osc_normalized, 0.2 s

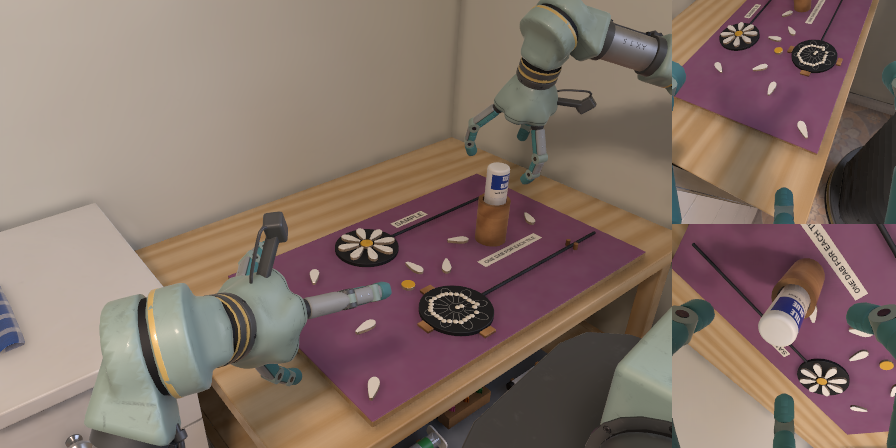R 510 -384 994, 30 -13 -95, -16 97 -18, 102, tips 0 -63 147, 50 29 147, -49 28 147. L 416 126 1015, 29 -83 -48, -78 -49 39, 142, tips 0 82 147, 71 -41 147, -71 -41 147. Base. Camera 12 445 1430, 64 -57 -52, -68 -73 -3

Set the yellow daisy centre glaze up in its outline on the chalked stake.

[-0.001, 0.080, 0.061, -0.028, 0.055, 0.160, -0.17, 0.000, 0.038, 0.001, -0.038, -0.022, 0.000, 0.037, -0.024, 0.001, 0.000, 0.000, 0.000, 0.000, 0.000, 0.000, -1.00, 0.000, 0.000, 0.000, 0.000, 0.000, 0.000, 0.000, 0.000, 0.000, 0.000, 0.000, 0.000]
